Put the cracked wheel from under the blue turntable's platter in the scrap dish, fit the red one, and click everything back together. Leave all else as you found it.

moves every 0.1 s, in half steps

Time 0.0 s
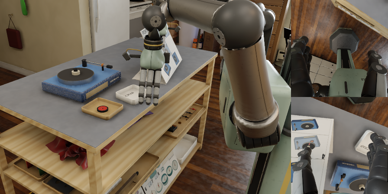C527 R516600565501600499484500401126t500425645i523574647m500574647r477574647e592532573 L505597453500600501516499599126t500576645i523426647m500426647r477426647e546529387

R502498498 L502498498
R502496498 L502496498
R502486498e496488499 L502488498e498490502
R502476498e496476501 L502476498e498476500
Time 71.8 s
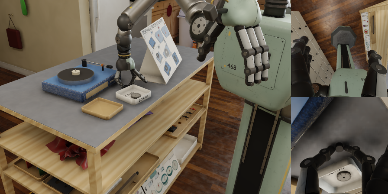C527 R478641555505600502592495539019t500481645i523603629m500517647r477599632e526516573 L542549386500600500443499582126t500576645i523426647m500426647r477426647e617481366

Rm500494500
Rt500504499i500499501m500492497r500503497
R506500501t500514494i500496503m500478489r500501499
R506498501t500523489i500494505m500466480r500498502
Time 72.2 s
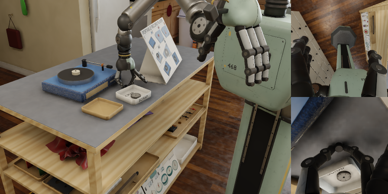C527 R478641555504600502592495539015t500482645i523602630m500514647r477598633e527516573 L542549386499600500443499582126t500576645i523426647m500426647r477426647e617481366

R504494499t500525487i500494505m500465478r500495504
R502490498t500526487i500494505m500464478r500494504
R502484498i500494505r500494504
R504478501i500493505r500495504
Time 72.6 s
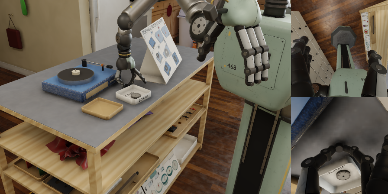C527 R478639555505600502592495539013t500483644i523594636m500514646r477592638e527515573 L542549386500600500443499582126t500576645i523426647m500426647r477426647e617482366

R504470501i500494504r500493504
R502468498
R502478498i500496503r500496502
Ri500496503r500495502
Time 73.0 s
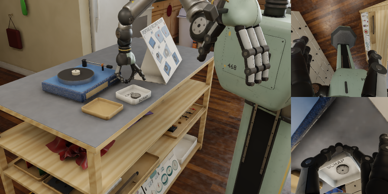C527 R478634555505600502592495539013t500483644i523589640m500514646r477585642e530512572 L542549386499600500443499582126t500576645i523426647m500426647r477426647e617481366

R502498500i500497502r500495503
Ri500501499r500495502
Rr500496502
hold
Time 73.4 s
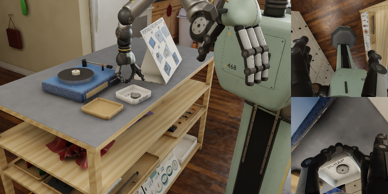C527 R478634555505600502592495539013t500483644i523584643m500514646r477579644e530512572 L542549386500600500443499582126t500576645i523426647m500426647r477426647e617481366

R496486499
R482466498500502500500
R460452496500514500500
R436448493500532500500
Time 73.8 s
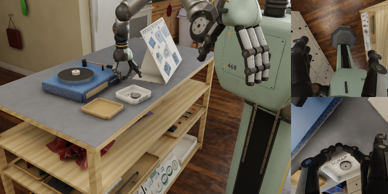C527 R473628555505600502593495535013t500483644i523584643m500514646r477578645e529511571 L543549386499600500443499582126t500576645i523426647m500426647r477426647e617482366

R418452491500542500500
R410456491500546500500
R406460492500548500500
R404462492500550500500
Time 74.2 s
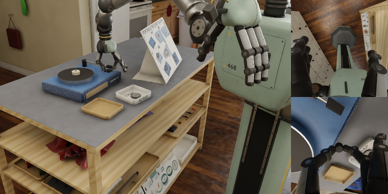C527 R454618553506600500600494502013t500483644i523584643m500514646r477578645e518515567 L542549386499600500443499582126t500576645i523426647m500426647r477426647e617481366

R404466490500548500500
R404468490502548502500
R406470490502544502500
R408474491500538502500
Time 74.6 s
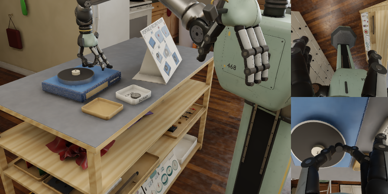C527 R432612551506600498594494467013t500483644i523584643m500514646r477578645e502518556 L542549386499600500443499582126t500576645i523426647m500426647r477426647e618482366

R418486491500528502500
R438504493
R464510496
R488504499
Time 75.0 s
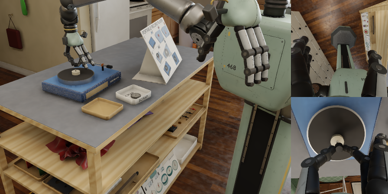C527 R418612549506600498589494455013t500483644i523584643m500514646r477578645e490522543 L542549386500600500443499582126t500576645i523426647m500426647r477426647e618482366

hold
hold
hold
hold
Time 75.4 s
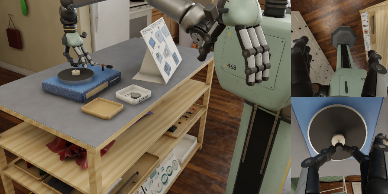C527 R418612550505600497589495456013t500483644i523584643m500514646r477578645e490522543 L543549386499600500443499582126t500576645i523426647m500426647r477426647e618481366

R502510500
R502522500
R504522501
R504514499
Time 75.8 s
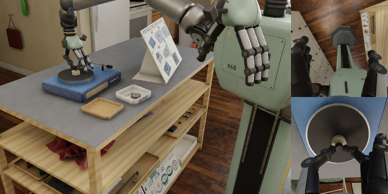C527 R417616550505600498589495456013t500483644i523584643m500514646r477578645e489524544 L542549386500600500443499582126t500576645i523426647m500426647r477426647e618482366

hold
hold
hold
hold
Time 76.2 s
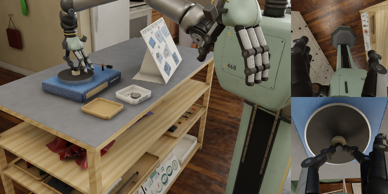C527 R417617549505600498589495456013t500483644i523584643m500514646r477578645e489524544 L542549386500600500443499582126t500576645i523426647m500426647r477426647e618482366

R504502501
R504506501
R504510501
R502510500
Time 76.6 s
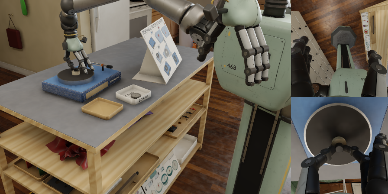C527 R418618550505600498589495456013t500483644i523584643m500514646r477578645e489525544 L542549386499600500443499582126t500576645i523426647m500426647r477426647e618481366

R502512500
R502516500
hold
hold
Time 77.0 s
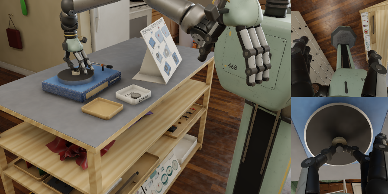C527 R417618550504600498589495456013t500484643i523584643m500514646r477578645e489525544 L543549386499600500443499582126t500576645i523426647m500426647r477426647e617481366

R504504501
R504494499
R504492499
hold
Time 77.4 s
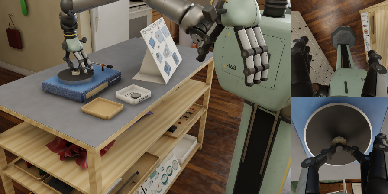C527 R417618550505600498589494456013t500484644i523584643m500514646r477578645e489525544 L542549386500600500443499582126t500576645i523426647m500426647r477426647e617482366

hold
hold
R504496499t500518492i500504498m500471485
R504498499t500506498i500501499m500489496
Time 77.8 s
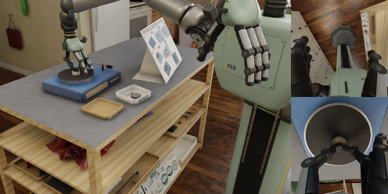C527 R417618550505600497589495456013t500484644i523584643m500514646r477578645e489524544 L542549386500600500443499582126t500576645i523426647m500426647r477426647e618482366

Rt500499500i500499500m500500501
Ri500499501m500501500
Ri500497502
R502496500t500500499m500501499
